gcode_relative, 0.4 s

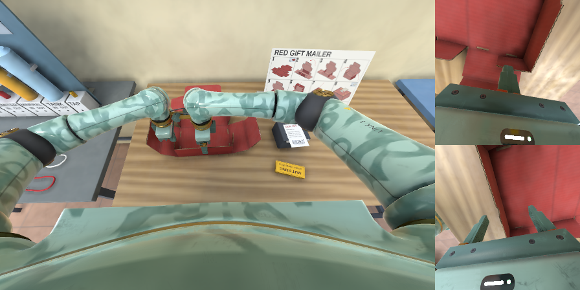R 409 42 101, 1 1 -100, 100 5 1, 86. L 432 175 87, 1 0 -100, -100 -5 -1, 0. Base. Camera 118 -2 609, 47 -1 -88, -3 -100 0

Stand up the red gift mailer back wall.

T1 G91 G1 X-10.2 Y-1.2 Z-42.4
